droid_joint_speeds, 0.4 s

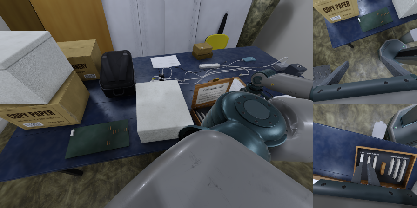R joints 92 137 -113 113 -100 71 7, 58 -703 850, 0 -1 -100, 49 87 -1, 18. L joints 107 94 -83 136 108 -90 -1, 372 414 1114, 21 -21 -95, -71 -70 0, 128. Torso joints 731. Base. Head -45 52. Camera 103 -53 1449, 44 -44 -78, -70 -71 0

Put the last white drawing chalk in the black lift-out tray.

[-0.11, -0.31, 0.54, 0.46, 0.20, 0.41, 0.71, 0.83, 0.00, 0.00, -0.01, 0.00, 0.00, 0.00, 0.00, 0.00, 0.001, 0.000, 0.000, 0.000, 0.00, 0.00]
